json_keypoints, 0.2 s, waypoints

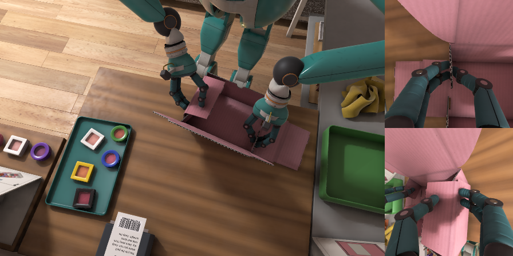R 475 55 85, 43 54 -73, 16 -84 -53, 39, tips 0 -28 145, 12 27 146, -12 30 147. L 485 270 55, 41 3 -91, 1 -100 -3, 0, tips 0 11 145, 12 -4 146, -12 -2 146. Base. Camera 822 241 817, -34 -19 -92, -46 89 -1
{"right": {"points": [423.6, -9.4, 172.0, 470.4, 80.0, 100.6, 479.9, 30.3, 69.4], "thumb": [0.0, -28.2, 145.2], "index": [11.5, 26.8, 146.1], "middle": [-11.5, 29.9, 146.8]}, "left": {"points": [436.0, 266.4, 164.1, 485.1, 260.1, 54.4, 484.9, 280.1, 55.0], "thumb": [0.0, 11.0, 144.5], "index": [11.5, -4.0, 146.4], "middle": [-11.5, -2.1, 146.0]}, "base": [0.0, 0.0, 0.000]}

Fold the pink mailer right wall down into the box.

{"right": {"points": [423.9, -9.1, 172.0, 470.8, 80.0, 100.4, 480.1, 31.1, 69.6], "thumb": [0.0, -27.9, 145.2], "index": [11.5, 27.7, 146.1], "middle": [-11.5, 27.1, 146.5]}, "left": {"points": [418.3, 262.9, 152.4, 479.4, 258.6, 48.8, 479.1, 278.6, 49.7], "thumb": [0.0, -9.3, 133.0], "index": [11.5, 14.7, 136.5], "middle": [-11.5, 15.0, 137.3]}}
